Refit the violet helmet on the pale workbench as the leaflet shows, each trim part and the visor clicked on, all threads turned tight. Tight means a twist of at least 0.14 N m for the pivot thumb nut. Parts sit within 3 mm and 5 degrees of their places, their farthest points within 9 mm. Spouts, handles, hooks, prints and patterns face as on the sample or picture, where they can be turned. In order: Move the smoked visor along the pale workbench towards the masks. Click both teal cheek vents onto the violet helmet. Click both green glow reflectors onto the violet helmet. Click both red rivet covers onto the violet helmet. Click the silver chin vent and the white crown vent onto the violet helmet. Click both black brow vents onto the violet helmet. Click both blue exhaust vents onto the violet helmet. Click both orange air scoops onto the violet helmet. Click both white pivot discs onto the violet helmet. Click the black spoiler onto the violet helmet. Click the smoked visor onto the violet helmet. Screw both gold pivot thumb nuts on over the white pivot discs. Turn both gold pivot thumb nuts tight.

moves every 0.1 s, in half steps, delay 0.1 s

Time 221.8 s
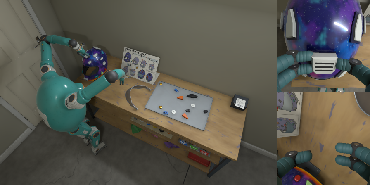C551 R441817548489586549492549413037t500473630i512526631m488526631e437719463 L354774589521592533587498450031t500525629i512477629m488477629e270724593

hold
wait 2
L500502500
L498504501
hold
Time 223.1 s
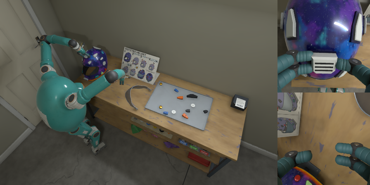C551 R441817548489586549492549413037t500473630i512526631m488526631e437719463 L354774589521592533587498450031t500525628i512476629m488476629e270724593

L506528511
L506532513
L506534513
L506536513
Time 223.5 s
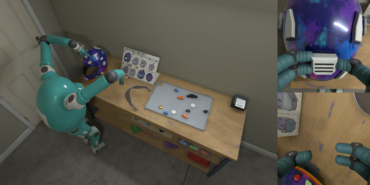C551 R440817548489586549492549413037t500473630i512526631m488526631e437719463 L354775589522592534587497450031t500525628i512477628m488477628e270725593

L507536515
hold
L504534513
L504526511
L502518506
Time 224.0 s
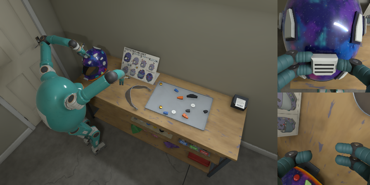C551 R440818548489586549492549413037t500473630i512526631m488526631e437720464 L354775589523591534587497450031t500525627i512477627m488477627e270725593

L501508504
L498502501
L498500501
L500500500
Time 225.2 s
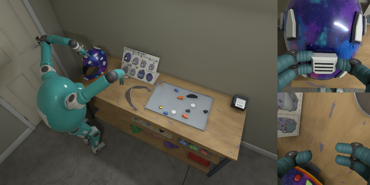C551 R441817548489586549492549413037t500473630i512526631m488526631e437719463 L354774589522592533587498450031t500525628i512476629m488476629e270725593

L506532511
L506536513
L507540515
L507540515
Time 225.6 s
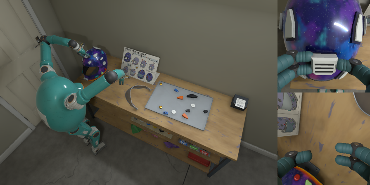C551 R440817548489586549492549413037t500473630i512526631m488526631e437719463 L354775589523591534587497450031t500525627i512477627m488477627e270725593

L507542517
hold
L507540515
L504530511
L502520508
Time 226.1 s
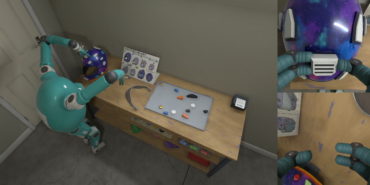C551 R440817548489586549492549413037t500473630i512526631m488526631e437720464 L354775589523591534587497450031t500525626i512477626m488477626e270726593

L501510504e501492497
L499504503e503494497
L501504502e502498499
hold
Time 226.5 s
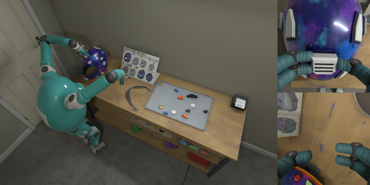C551 R441817548489586549492549413037t500473630i512526631m488526631e437719463 L354774589522592533587498450031t500525628i512477628m488477628e270724593

hold
hold
L500504500
L498500501
L500500500
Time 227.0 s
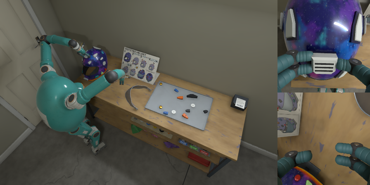C551 R441817548489586549492549413037t500473630i512526631m488526631e437719463 L354774589521592533587498450031t500525628i512477629m488477629e270724593

L499500498
L499500498
hold
hold
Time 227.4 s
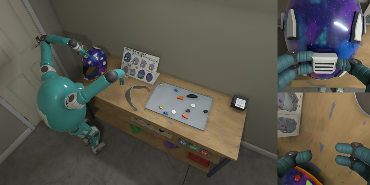C551 R441817548489586549492549413037t500473630i512526631m488526631e437719463 L354774589521592533587498450031t500525629i512477629m488477629e270724593

L502514506
L505524509
L506528511
L506534513
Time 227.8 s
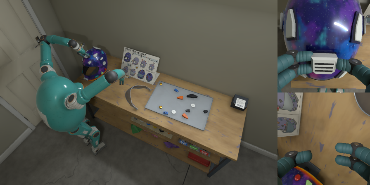C551 R440817548489586549492549413037t500473630i512526631m488526631e437719463 L354775589522592533587497450031t500525628i512476629m488476629e270724593

L507540515
L507544517
L508546518
L508546518
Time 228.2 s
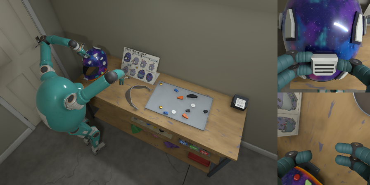C551 R440817548489586549492549413037t500473630i512526631m488526631e437719463 L354775589523591534586497450031t500525626i512477626m488477626e270725593

L508546518
L507544517
R504506507 L505504509498500501500t500478492i500517497m500517497
hold
R504498505
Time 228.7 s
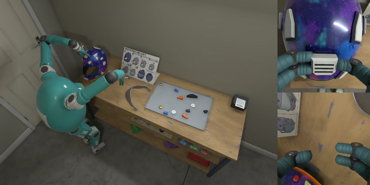C551 R440818548488586549492549413037t500473630i512526631m488526631e437720464 L354775589523592533586497450032t500525627i512477627m488477627e270725593

Lt500479490i500518494m500518494
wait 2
L504510507
L504508507
L502506506500500500500
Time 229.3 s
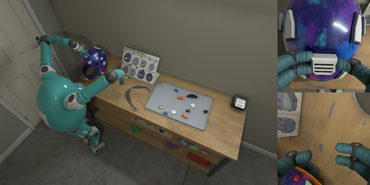C551 R440818548489586549492549413037t500473630i512526631m488526631e437719463 L354775589523591533586497450031t500525628i512476628m488476628e270725593

hold
L501504504
hold
L501502502
L501504502499500503500
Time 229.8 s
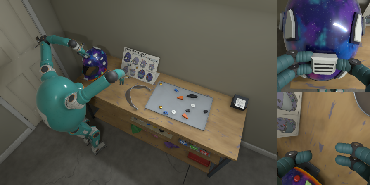C551 R441818548489586549492549413037t500473630i512526631m488526631e437719463 L354774589523591534586497450031t500525628i512476629m488476629e269725593

L501508504499498504500
L501510504
hold
L501510504498500501500
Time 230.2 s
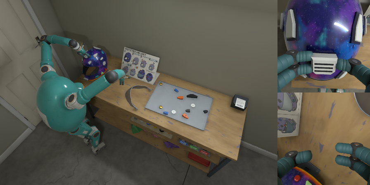C551 R441818548489586549492549413037t500473630i512526631m488526631e437719463 L354774589521592534587498450031t500525628i512476629m488476629e271725593

hold
hold
L501506502
L500502500
L500500500
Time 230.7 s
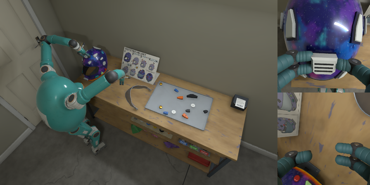C551 R441818548489586549492549413037t500473630i512526631m488526631e437720464 L354774589521592533587498451031t500525628i512476629m488476629e271725593

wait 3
Li500519492m500519492
L500500500
hold
L499498498
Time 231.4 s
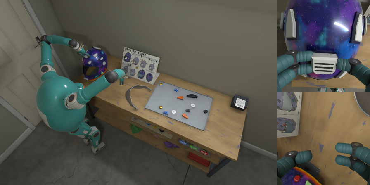C551 R441818548489586549492549413037t500473630i512526631m488526631e437719463 L354774589521592533587498451031t500525628i512476629m488476629e270725593

hold
hold
hold
L501504502
L501506502
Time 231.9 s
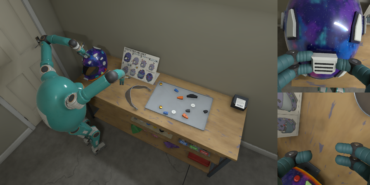C551 R441818548489586549492549413037t500473630i512526631m488526631e437720463 L354774589521592533587498451031t500525628i512476629m488476629e270724593

L501506502
L501506502
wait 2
L501504502t500489495i500510496m500510496
L501502502t500500501i500501500m500501500
Lt500501500i500499500m500499500
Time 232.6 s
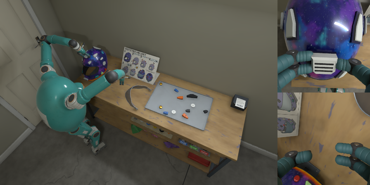C551 R441818548489586549492549413037t500473630i512526631m488526631e437720464 L354774589521592533587498451031t500525628i512476629m488476629e270725593

Lt500502500i500498500m500498500
Lt500503500i500497500m500497500
Lt500504500i500496500m500496500
L497494497
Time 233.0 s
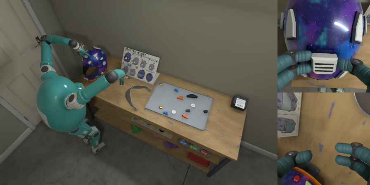C551 R441818548489586549492549413037t500473630i512526631m488526631e437720464 L354774589521592533587498451037t500528628i512474630m488474630e270725593

L496486493
L494482489503498501500i500499501
L494480487t500500501i500499501m500499501
L494480489
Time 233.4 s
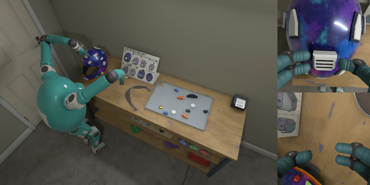C551 R441818548489586549492549413037t500473630i512526631m488526631e437720464 L353772588520592534587499451043t500531628i512471630m488471630e270724593

L494484494
L496492495
L499498498
hold
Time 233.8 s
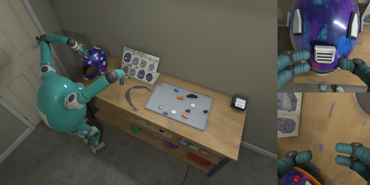C551 R441818548489586549492549413037t500473630i512526631m488526631e437720463 L352769586520592534587499451044t500531629i512470631m488470631e270722592

hold
Lt500491500i500508500m500508500
L501502502t500487500i500512500m500512500
Li500512500m500512500
Lt500492500i500512500m500512500
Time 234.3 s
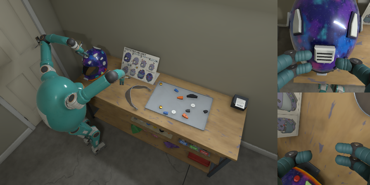C551 R441818548489586549492549413037t500473630i512526631m488526631e437720464 L352769586520592534587499451031t500524630i512476631m488475631e270722592

L500502500t500495500i500505500m500505500
L500504500t500495500i500505500m500505500
L501504502t500504499i500502499m500502499
Lt500496495i500509496m500509496
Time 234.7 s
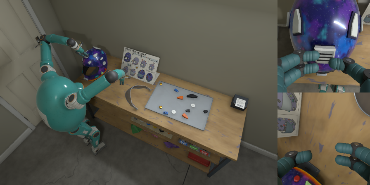C551 R441818548489586549492549413037t500473630i512526631m488526631e437720464 L352769586520592534587499451013t500516630i512485631m488485631e270723592

L501502502t500497500i500503500m500503500
L503504501t500496501i500501501
L503506501t500500501i500500501m500500501
L501506502t500492495i500507496m500507496
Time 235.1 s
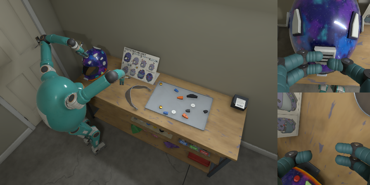C551 R441818548489586549492549413037t500473630i512526631m488526631e437720464 L352770586520592534587499451006t500513629i512490630m488490630e270723592

L501508502t500499500i500499500m500499500
L501508504t500500502i500498501m500498501
L503510503
L504514505i500496503
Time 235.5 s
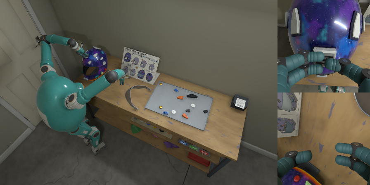C551 R441818548489586549492549413037t500473630i512526631m488526631e437720464 L352771587520592534587499451001t500510628i512492628m488491629e270724593

L502520508t500502502
L503522510i500496504
L504526511t500503503i500495505
L504528513499500503500
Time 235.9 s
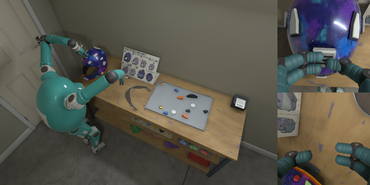C551 R440818548489586549492549413037t500473630i512526631m488526631e437720464 L353772587521591535587499451003t500510628i512492628m488489630e270724593

L504530513t500503504i500494506m500499502
L506530513t500503503i500494505m500499501
Lt500499501i500498503m500501500
L504528513t500497499i500501502m500504499
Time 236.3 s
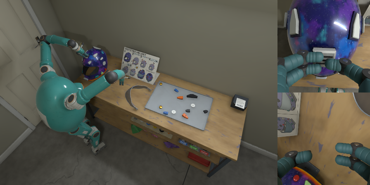C551 R440818548489586549492549413037t500473630i512526631m488526631e437720464 L353772587521591536587499451003t500511627i512491627m488489629e271724593

L503522510t500494498i500504501m500506498e498500501
L502514508t500492497i500505500m500507497
L501506504t500495499i500504502m500505499
L501496497t500499500i500502503m500502500
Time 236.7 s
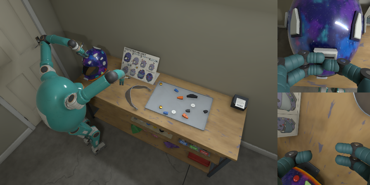C551 R440818548489586549492549413037t500473630i512526631m488526631e437720464 L352772588520591535587500452000t500505624i512493624m488494627e270723593

L502488493t500502502i500500504m500499502
L498480492t500508505i500494506m500494504
L493474492t500507504i500494504
L496482493i500495502
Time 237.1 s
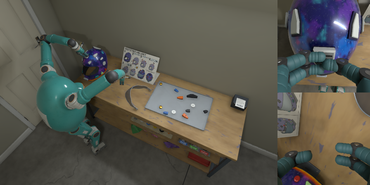C551 R441818548489586549492549413037t500473630i512526631m488526631e437720463 L352770586520592535587500451000t500507627i512494629m488493629e270723592

Li500498500
hold
R500500500 L500500500
L500500500t500509500i500491500m500491500
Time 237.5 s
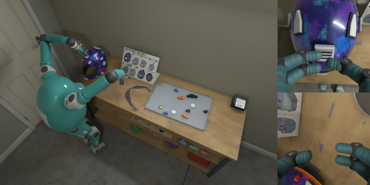C551 R441818548489586549492549413037t500473630i512526631m488526631e437720463 L352767586520592535587500451005t500512629i512489631m488489631e270722592

Lt500517502i500483500m500483500
L501504502t500518501i500482500m500482500
L503504503
L503504503502500499500
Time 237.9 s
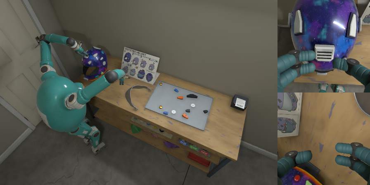C551 R441818548489586549492549413037t500473630i512526631m488526631e437719463 L352767586520592535587500451026t500523630i512479631m488479631e270722592

hold
L501502502
L501502502500498500500t500500499
L501504502
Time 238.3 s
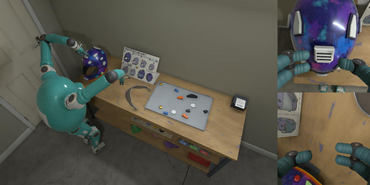C551 R441818548489586549492549413037t500473630i512526631m488526631e437719463 L352768586520591535587500451044t500531630i512470631m488470631e270722592

hold
L501502502
hold
L503506503
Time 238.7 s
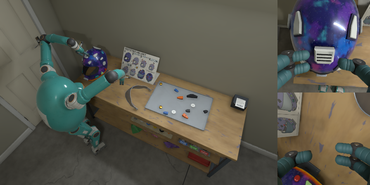C551 R441818548489586549492549413037t500473630i512526631m488526631e437719463 L352768586520591536588500452044t500531629i512470631m488470631e271722592

L504512505
L504516505
L502516506
L502516506
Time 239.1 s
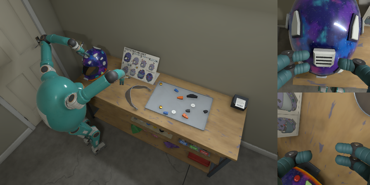C551 R441818548489586549492549413037t500473630i512526631m488526631e437719463 L353771587520591535588500452044t500531629i512470631m488470631e271723592

L504514505
L504512505
L501508504
L501504502
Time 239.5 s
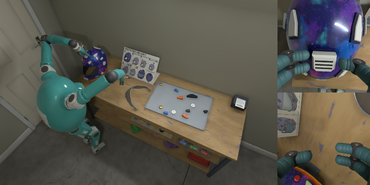C551 R441818548489586549492549413037t500473630i512526631m488526631e437719463 L353773588520591535588500452044t500531629i512470631m488470631e271724593

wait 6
Lt500494500i500505500m500506499
hold
Li500505500m500505500
Lt500502500i500505500m500505500
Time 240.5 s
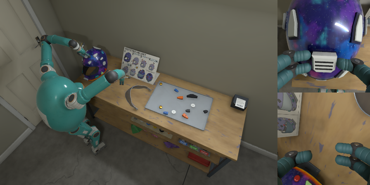C551 R441818548489586549492549413037t500473630i512526631m488526631e437719463 L354774589520591535588500452037t500528629i512473631m488473630e271724593

Lt500502500i500501500m500501500
Lt500496498i500504498m500504498
L502500499t500489495i500508496m500508496
Lt500486494i500511495m500511495
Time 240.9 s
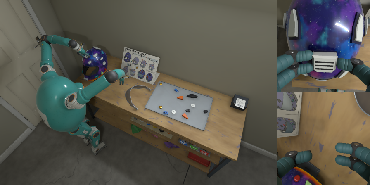C551 R441818548489586549492549413037t500473630i512526631m488526631e437719463 L353774589520591535588500452035t500527629i512475630m488476630e271724593

hold
Lt500487495i500512496m500512496
hold
hold
Lm500512495
hold
L500498500
L499496498
L499494498
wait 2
